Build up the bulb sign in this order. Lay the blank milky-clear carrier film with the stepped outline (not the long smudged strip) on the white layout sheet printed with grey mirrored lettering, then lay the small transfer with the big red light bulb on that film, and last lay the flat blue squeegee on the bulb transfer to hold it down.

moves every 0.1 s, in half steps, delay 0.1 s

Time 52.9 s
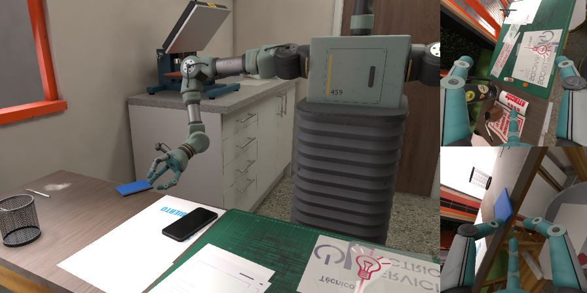C517 R439610504440537429524593529040t500472647i524514647m476514647e473524575 L619540378432568472476515596142t500582647i571459647m429459647e716531424

hold
R500498500
R497498494
R489498485
R480498471
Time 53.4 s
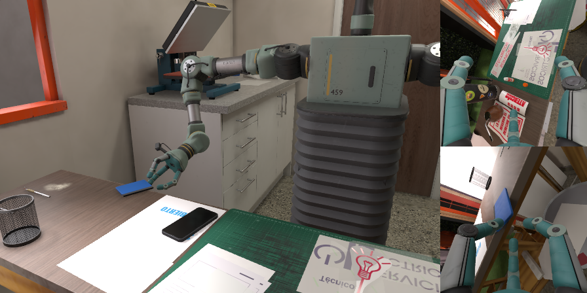C517 R439610504440538429524593529040t500472647i524514647m476514647e473524575 L619541378432568472476515596142t500582647i571459647m429459647e716531424

R471496460
R469496457t500503499i497499499m502499499
R474496463t500507497i492496497m507496497
R483496477t500502499i498499499m502499499
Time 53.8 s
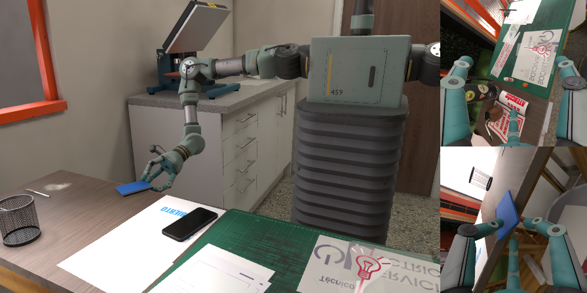C517 R435610497440537429524593529039t500472647i523514647m476514646e472526571 L619541378432568472476515596142t500582647i571459647m429459647e716531424

Rt500505499i494496498m506496498
Rt500498502i503501502m498501502
Rt500501500i498499500m502499500
Rt500500501i501501502m499501502
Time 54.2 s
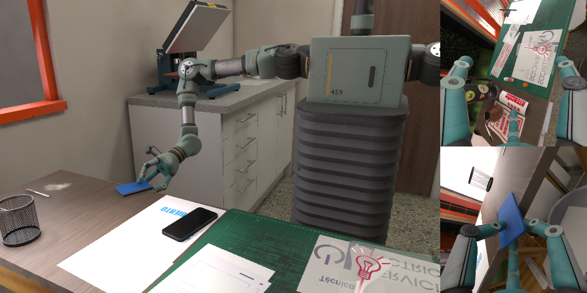C517 R432610494440538429524593529030t500477646i519511646m480511645e471526570 L619541378432568472476515596142t500582647i571459647m429459647e716531424

Rt500504499i495497499m504498499
Rt500510496i488493494m511494495
Rt500501499i498499499m502499499
R501496501t500504499i495497498m505497498
Rt500509497i490494495m510494495
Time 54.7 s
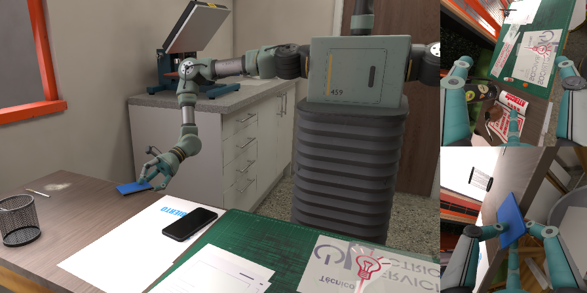C517 R432610494440538429524593529015t500483644i512507643m487508643e471526570 L619541378432568472476515596142t500582647i571459647m429459647e716531424

Rt500515493i482490489m518490489
Rt500512494i486492491m514492492
R501496501t500513494i488491492m512491493
Rt500513494
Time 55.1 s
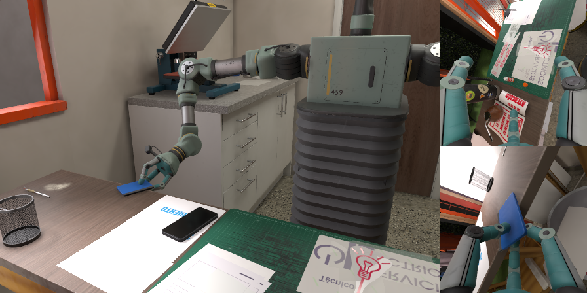C517 R432610494440537429524593528005t500486643i506506641m494506641e471526570 L619541378432568472476515596142t500582647i571459647m429459647e716531424

R500496500m512491492
R500494500t500514494i488490491
hold
R501494501
R501494501
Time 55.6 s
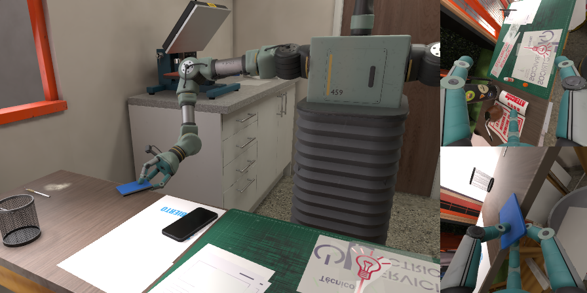C517 R432609494440537429524593528004t500486644i506506642m494506642e471526570 L619541378432568472476515596142t500582647i571459647m429459647e716531424

R501492501
R501486501
R500476500
R500456500
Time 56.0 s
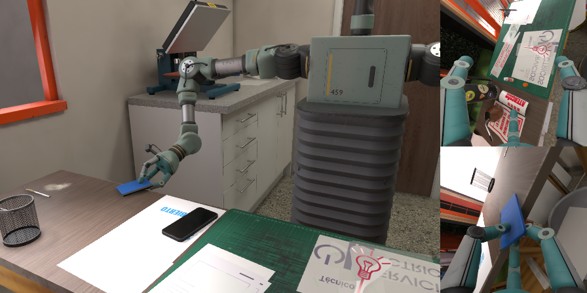C517 R432608494440537429524593528004t500486644i506506642m494506642e472526571 L619541378432568472476515596142t500582647i571459647m429459647e716531424

R499434499t500515492i486490490m513490491
R499420499
R500420500
R503438500m513492491
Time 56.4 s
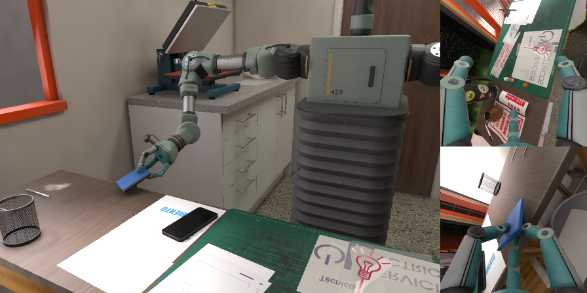C517 R432597494440538430524593529002t500486645i505504641m494504641e474521578 L619541378432568472476515596142t500582647i571459647m429459647e716531424

R503462500
hold
hold
hold
